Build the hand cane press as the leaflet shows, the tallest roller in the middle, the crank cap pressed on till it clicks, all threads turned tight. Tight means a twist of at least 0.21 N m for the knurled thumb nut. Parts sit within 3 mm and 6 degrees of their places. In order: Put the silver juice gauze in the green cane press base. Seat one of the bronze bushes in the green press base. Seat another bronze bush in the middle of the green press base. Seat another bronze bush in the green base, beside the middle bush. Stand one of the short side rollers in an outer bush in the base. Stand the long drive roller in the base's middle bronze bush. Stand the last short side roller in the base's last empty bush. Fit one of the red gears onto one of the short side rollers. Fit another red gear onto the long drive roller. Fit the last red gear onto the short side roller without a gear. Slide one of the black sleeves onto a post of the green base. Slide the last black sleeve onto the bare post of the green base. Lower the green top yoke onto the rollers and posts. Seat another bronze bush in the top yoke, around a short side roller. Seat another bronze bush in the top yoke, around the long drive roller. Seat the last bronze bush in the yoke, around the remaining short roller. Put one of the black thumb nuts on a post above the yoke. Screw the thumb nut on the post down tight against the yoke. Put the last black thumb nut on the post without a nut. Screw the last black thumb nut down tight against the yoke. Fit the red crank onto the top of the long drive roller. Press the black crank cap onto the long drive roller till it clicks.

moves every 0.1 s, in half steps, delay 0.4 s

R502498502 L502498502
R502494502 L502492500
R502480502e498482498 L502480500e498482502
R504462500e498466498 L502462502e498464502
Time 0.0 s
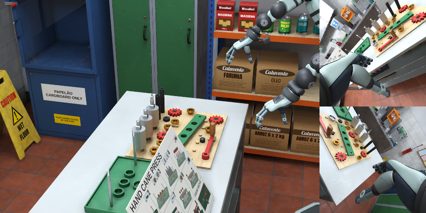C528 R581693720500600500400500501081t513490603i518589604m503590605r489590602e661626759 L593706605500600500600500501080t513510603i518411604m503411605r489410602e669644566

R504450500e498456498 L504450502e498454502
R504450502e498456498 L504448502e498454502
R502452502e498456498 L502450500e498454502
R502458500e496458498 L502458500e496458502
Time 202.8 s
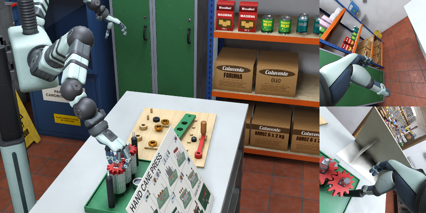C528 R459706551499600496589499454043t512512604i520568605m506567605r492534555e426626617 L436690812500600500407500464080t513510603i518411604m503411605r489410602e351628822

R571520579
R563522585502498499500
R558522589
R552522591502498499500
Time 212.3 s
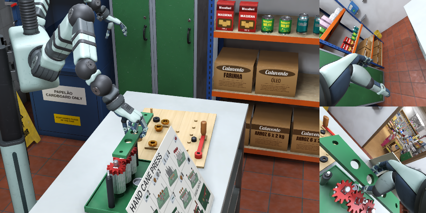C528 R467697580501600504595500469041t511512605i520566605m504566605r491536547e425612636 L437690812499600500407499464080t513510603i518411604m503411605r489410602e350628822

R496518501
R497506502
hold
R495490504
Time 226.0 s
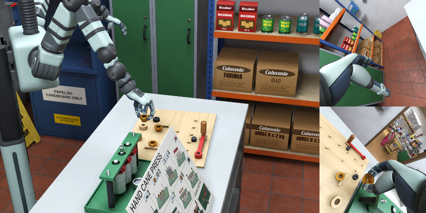C528 R476707624501600499592499462029t513518604i520559605m505559605r492536547e417602657 L436690812499600500407500464080t513510603i518411604m503411605r489410602e351628822

R464486407500506500500e514516456
R474514437500504500500e522524460
R487540470e527526466
R495532491
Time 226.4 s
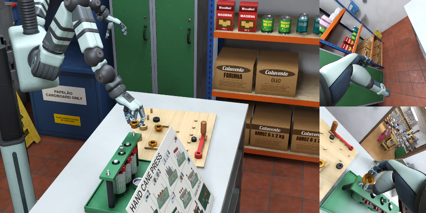C528 R468701603501600498590498457029t513518604i520559605m505559605r492536547e420604654 L437690812499600500407499464080t513510603i518411604m503411605r489410602e351628822

hold
R497500502
hold
hold
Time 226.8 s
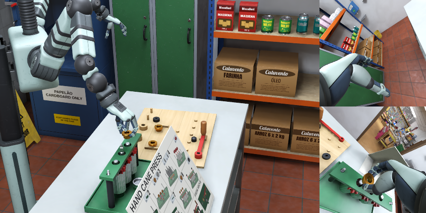C528 R462703589501600498589499454029t513518604i520559605m505559605r492536547e423608645 L436690812500600500407500464080t513510603i518411604m503411605r489410602e351628822

R497506500
R497512500503500500500
R497516500
R497514500
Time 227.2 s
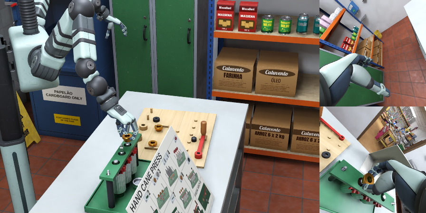C528 R462705589501600498589498454029t513518604i520559605m505559605r492536547e424609644 L437690812499600500407499464080t513510603i518411604m503411605r489410602e351628822

R497514500
R496514501
R496516501
R497516500
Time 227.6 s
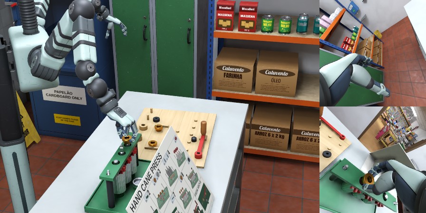C528 R462707589500600499589499454029t513518604i520559605m505559605r492536547e425610642 L437690812499600500407499464080t513510603i518411604m503411605r489410602e351628822

R497510500
hold
hold
hold
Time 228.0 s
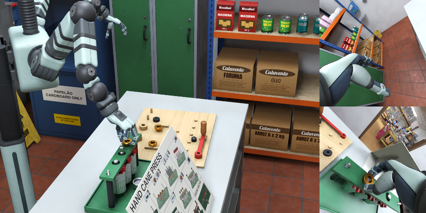C528 R462711589501600499589499454029t513518604i520559605m505559605r492536547e426611640 L437690812499600500407499464080t513510603i518411604m503411605r489410602e351628822

Rt500509498i499496499m500496499
Rt500501500i500500501m500499500
Rt500499500i500501500m500501500
Rt500499500
Rt500499500i500501500m500501500
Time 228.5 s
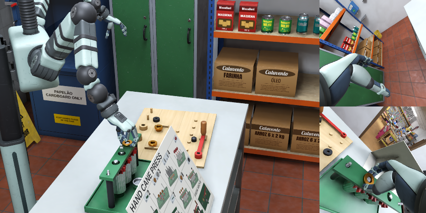C528 R462711589500600499589499454029t513518605i520559605m505559605r492536547e427612640 L436690812499600500407500464080t513510603i518411604m503411605r489410602e351628822

Rt500499500i500502500m500501500
Rt500495500i500506500m500505500
Rt500493500i500510500m500509500r500499504
Rt500495500i499511500m500510500r500498505
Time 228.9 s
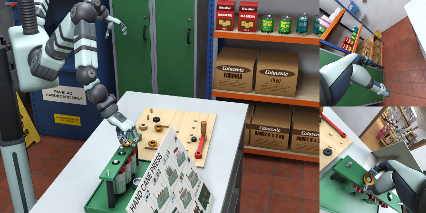C528 R462712589501600499589499454032t513516605i520560605m505561605r492536547e427612640 L436690812499600500407500464080t513510603i518411604m503411605r489410602e351628822

Rt500498500i500505500m500509500r500498506
Ri500500499m500507500r500499505
Ri500498500m500499500
R498484501i500498500m500497500r500500502
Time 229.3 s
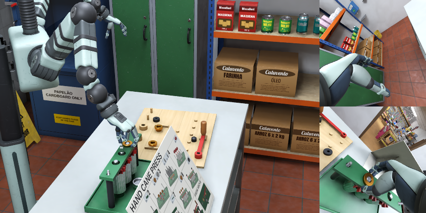C528 R462712589501600499589499454042t513511605i520567606m505565605r492535549e427612639 L436690812499600500407500464080t513510603i518411604m503411605r489410602e351628822

R498456504m500496500
R505450526500496500500t500499500i500501500m500499500r500500501
R516474561500488500500m500501500
R525502584500482500500
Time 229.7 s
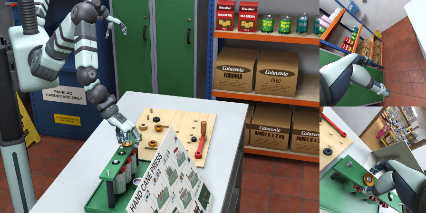C528 R462712589500600499589499454048t513510605i520569605m505571605r492534554e427612639 L437690812499600500407499464080t513510603i518411604m503411605r489410602e351628822

R529520594500480500500t500499500i500501500
R530528595500480500500
R530530595500480500500
R529530594502480499500
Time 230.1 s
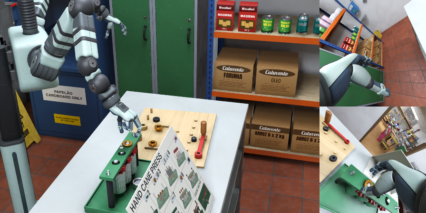C528 R465705597501600499591499459047t513509605i520569605m505570605r492533555e424608647 L436690812500600500407500464080t513510603i518411604m503411605r489410602e351628822

R528530595502480499500
R528530595500480500500
R530530595501480502500e520526563
R530530595503480500500e518528562
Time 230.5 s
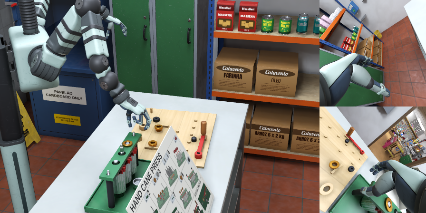C528 R472711618500600499596499473048t513509605i520570605m505570605r492534555e428609658 L437690812499600500407499464080t513510603i518411604m503411605r489410602e351628822

R530528595502480499500e512530561
R529528594502480499500
R529528594500480500500
R528532589500480500500
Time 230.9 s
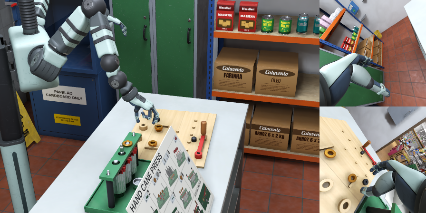C528 R479718638500600499599500487049t513509605i520570605m505570605r492534555e432613670 L436690812499600500407500464080t513510603i518411604m503411605r489410602e351628822

R525536582502482499500
R519544561502488499500
R509552531500494500500
R502544509
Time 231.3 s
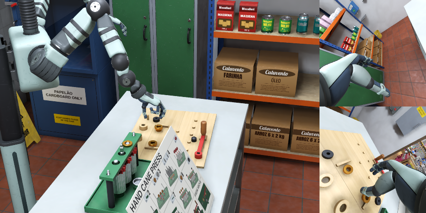C528 R485724659500600500600500502049t513509605i520570605m505570605r492534555e434619682 L436690812499600500407500464080t513510603i518411604m503411605r489410602e350628822

R499522498
hold
hold
hold
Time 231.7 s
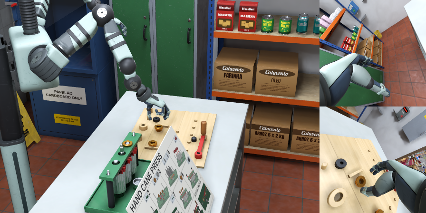C528 R489734670500600500599500510049t513509605i520570605m505570605r492534555e437627690 L436690813499600500407499464080t513510603i518411604m503411605r489410602e350628822

R502516496500498500500
R505534496
R505538496
R502530496
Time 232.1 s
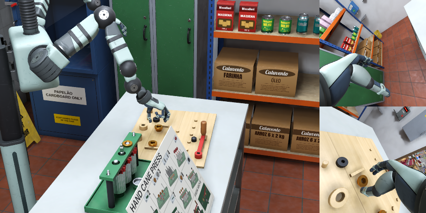C528 R489736670500600500599500510049t513509605i520570605m505570605r492534555e438629690 L436690812500600500407500464080t513510603i518411604m503411605r489410602e350628822

R498516497
hold
hold
Rt500501500i500498500m500498500
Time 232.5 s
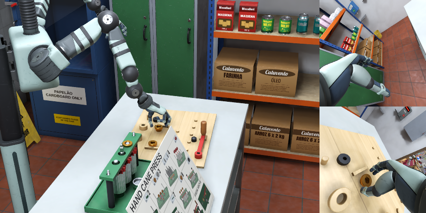C528 R490742669500600500599500511049t513509605i520570605m505570605r492534555e441634689 L437690813499600500407499464080t513510603i518411604m503411605r489410602e350628822

Rt500505500i500495500m500495500
hold
Rt500505500i500495500m500495500
Rt500504500i500495500m500495500
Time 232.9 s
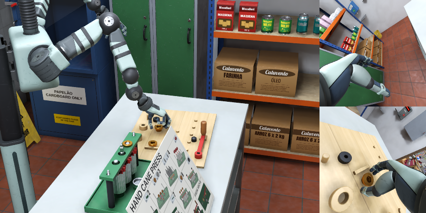C528 R490743669500600500599500511049t513509605i520570605m505570605r492534555e442635689 L436690813500600500407500464080t513510603i518411604m503411605r489410602e350628822

Rt500504500i500495500m500495500
Rt500504500i500495500m500495500
Rt500504500i500495500m500495500
Rt500500499i500499500m500495500
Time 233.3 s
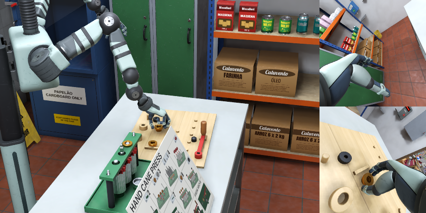C528 R490743669500600500599500511038t513514605i520564605m505565605r492534555e442635689 L436690813499600500407499464080t513510603i518411604m503411605r489410602e350628822

Rt500506498i499497499m500498499
Rt501514497i499495498m500496498r500500498
Rt501520496i499492498m500494498
Rr500500497
Rt501517496i499491498m500493497
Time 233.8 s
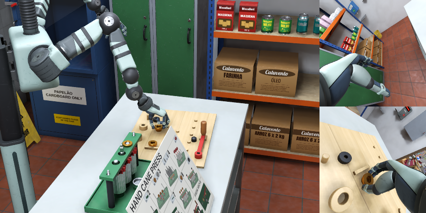C528 R490743669500600500599500511032t513515605i520560606m505559605r492534555e442635689 L436690813499600500407500464080t513510603i518411604m503411605r489410602e350628822

Rt501511498i499493499m500494498r500500498
Rr500500498
Rr500500498
R499492498r500500498
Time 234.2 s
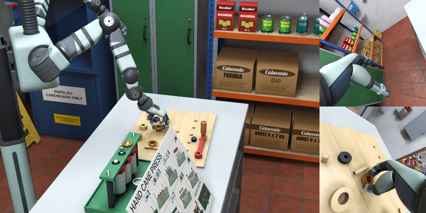C528 R490743669500600500599500511029t513518604i520560605m505560605r492534553e442635689 L436690812499600500407499464080t513510603i518411604m503411605r489410602e350628822

R499456498e482472503
R498416497m500495499r500500498e462442504
R493396488t501512497r500501498e450428498
R487398477500504500500t501514497i499492498m499494498e451432489
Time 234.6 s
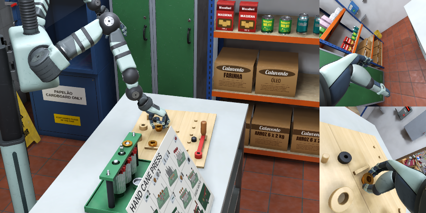C528 R490743669500600500599500511029t513518604i520560605m505560605r492534551e442635689 L436690812499600500407500464080t513510603i518411604m503411605r489410602e350628822

R482410453500508500500t501516496i499491498m499493497e459440476
R476428430500512500500m499492497r500501499e469450463
R472446411500516500500t501517496e479460450
R468460403502516499500i499491498m500493498e487468444
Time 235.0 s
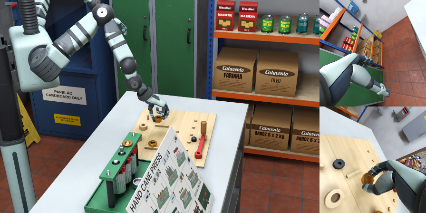C528 R490729669500600500599500511029t513518604i520560605m506560605r492534549e435625689 L437690813499600500407499464080t513510603i518411604m503411605r489410602e350628822

R466468397500518500500
R465474396500518500500
R462474395500518500500
R463476397500518500500
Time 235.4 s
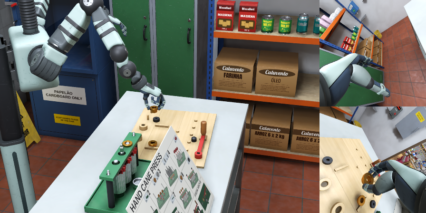C528 R485713656501600500600499502029t513518604i520560605m504559605r492535547e428613682 L436690813499600500407499464080t513510603i518411604m503411605r489410602e351628822

R463476397500518500500
R465476396500518500500
R465474396499520498500
R463474397499520498500
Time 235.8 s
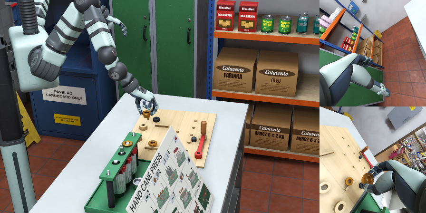C528 R478707634501600500599499489029t513518604i520560605m505559605r492535547e425608668 L436690812499600500407499464080t513510603i518411604m503411605r489410602e351628822

R463476397499518498500e497504457
R463476397500518500500e509512463
R463476397498518501500
R466478400500518500500
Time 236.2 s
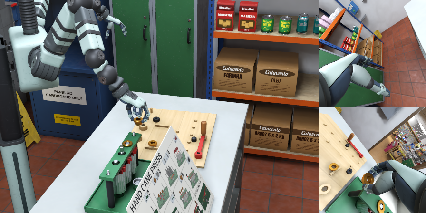C528 R470702611501600500597499476029t513518604i520560605m505559605r492535547e421605654 L436690812499600500407500464080t513510603i518411604m503411605r489410602e351628822

R467490412499516498500e506518455
R472502431499512498500e519524465
R484506462500508500500
hold
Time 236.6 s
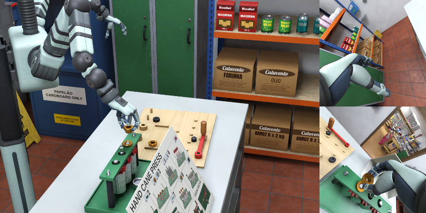C528 R463697589501600499593498463029t513518604i520560605m505559605r492535547e420606644 L437690812499600500407499464080t513510603i518411604m503411605r489410602e351628822

R498498501
hold
hold
hold
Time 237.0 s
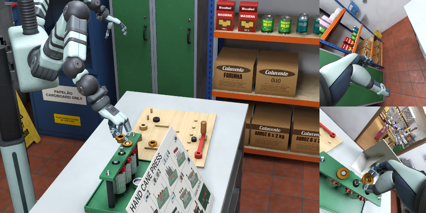C528 R458697575502600500589498454029t513518604i520560605m505559605r492535547e421609636 L436690812499600500407500464080t513510603i518411604m503411605r489410602e351628822

hold
R496498501
hold
hold
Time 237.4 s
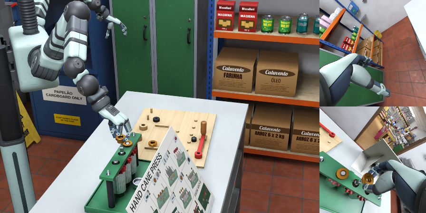C528 R458697575502600499589498454029t513518604i520560605m505559605r492535547e422610636 L437690812499600500407499464080t513510603i518411604m503411605r489410602e351628822

hold
R498506501502500499500
R500514503503500498500
R500520503
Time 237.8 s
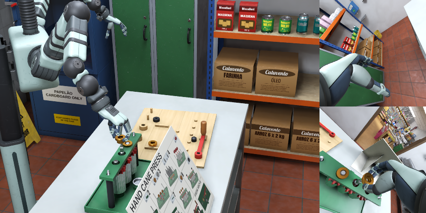C528 R458697575502600499589498454029t513518604i520560605m505559605r492535547e421609636 L437690812499600500407500464080t513510603i518411604m503411605r489410602e351628822

R498524501
R497536500
R497546500
R497546500
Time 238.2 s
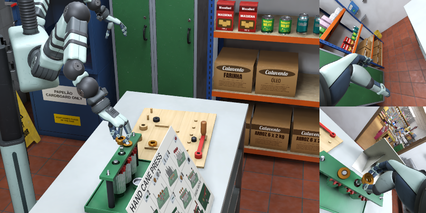C528 R458699575503600501589498454029t513518604i520560605m505559605r492535547e422610635 L437690812499600500407500464080t513510603i518411604m503411605r489410602e351628822

R497538500
R497522500
hold
hold
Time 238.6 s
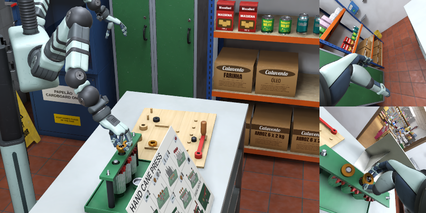C528 R458708575503600501589498454029t513518604i520560605m505559605r492535547e424613631 L437690812499600500407500464080t513510603i518411604m503411605r489410602e351628822

hold
Rt500512497i499493498m500495498r500501500
Rt500504500i500498500m500498500
Rt500499500i500501500m500501500r500499500
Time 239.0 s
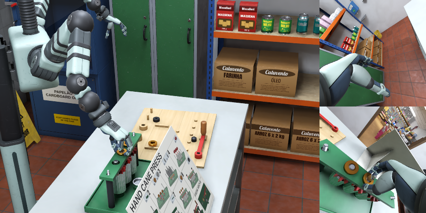C528 R458711575503600501589498454029t512518604i520560605m505559605r492535547e425616629 L436690812499600500407500464080t513510603i518411604m503411605r489410602e351628822

Rr500499500
Rt500499500i500501500m500501500
Ri500501500m500501500
Rt500498500i500503500m500504500
Rt500493500i500507500m500509500r500500502
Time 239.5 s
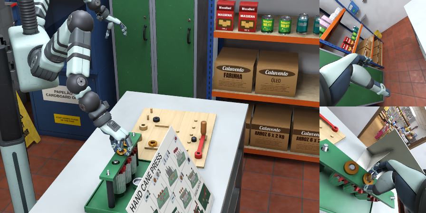C528 R458712575502600501589498454032t512516604i520561605m505560605r492535547e425616629 L436690812499600500407500464080t513510603i518411604m503411605r489410602e351628822

Rt500492500i500506500m500509500r500499505
Rr500498505
Rt500498500m501503501r500499505
Rt500501500m501500501r500500504
R497494502m500498500
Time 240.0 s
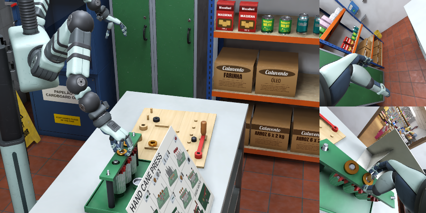C528 R458712575503600501589498454037t512514604i520564605m505564605r492535548e425616628 L436690812499600500407500464080t513510603i518411604m503411605r489410602e351628822

R497468502m500498500
R502442509500494500500t500499500i500502500m500501500
R515448542499476498500
R527474578499456498500
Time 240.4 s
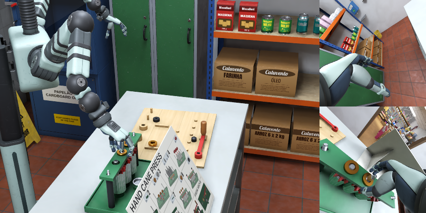C528 R458712575503600501589498454048t512509604i520568605m505570605r492533554e425616628 L437690812499600500407500464080t513510603i518411604m503411605r489410602e351628822

R537494598500442500500
R541506602498438501500
R541510605498438501500
R541510605500438500500
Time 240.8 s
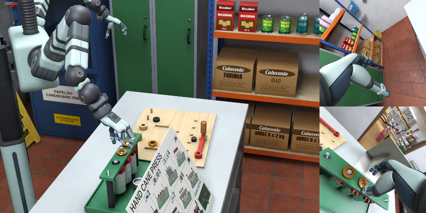C528 R459704578503600501592498461048t512509604i520569605m505569605r492534555e423612633 L436690812499600500407500464080t513510603i518411604m503411605r489410602e351628822

R539510603500438500500
R538510602500440500500
R536518599500442500500
R534526593500444500500
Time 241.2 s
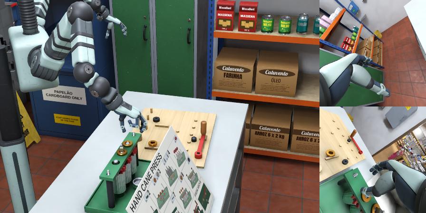C528 R468704600502600500600498503048t512509604i520570605m505570605r492534555e425611638 L437690812499600500407499464080t513510603i518411604m503411605r489410602e351628822

R531542582500450500500
R527556568500460500500
R517572545500474500500e549556505
R507584522500486500500
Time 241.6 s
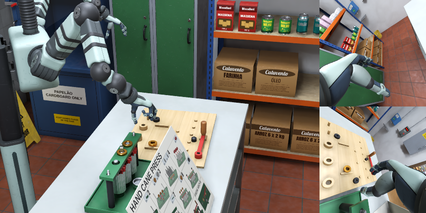C528 R477707622501600501589499546049t512509604i520570605m505570605r492534555e430613643 L436690812499600500407500464080t513510603i518411604m503411605r489410602e351628822

R500590507
R498584501
R497552500
R497518500
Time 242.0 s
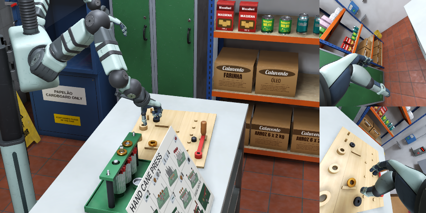C528 R483719636500600500571500571049t512509604i520570605m505570605r492534555e439622645 L437690812499600500407500464080t513510603i518411604m503411605r489410602e351628822

hold
hold
R497516502
R498534501
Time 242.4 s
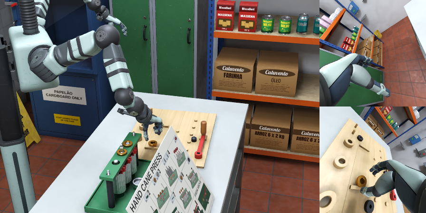C528 R483736637500600501569500572049t512509604i520570605m505570605r492534555e445634642 L437690812499600500407500464080t513510603i518411604m503411605r489410602e350628822

R498538501
R500528500
R497514500
hold
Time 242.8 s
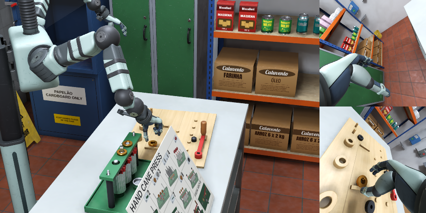C528 R483737638500600500569500572049t512509604i520570605m505570605r492534555e446635641 L436690812499600500407500464080t513510603i518411604m503411605r489410602e351628822

hold
R498498501t500502500i500498500m500498500
Rt500505500i500495500m500495500
Rm500495500
